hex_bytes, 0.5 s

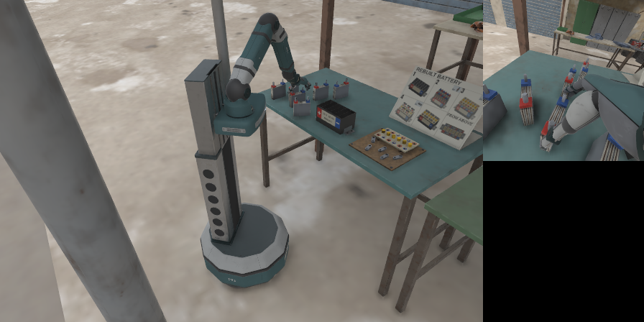R 262 968 1931, -16 88 45, 94 0 33, 96, tips 15 -12 123, 21 106 124, 4 106 125. Base. Camera 1919, -5 61 79, 100 9 0

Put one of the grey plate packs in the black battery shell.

7AB7F989F80080080005E80183F80C8007C180C8017C1800800800800
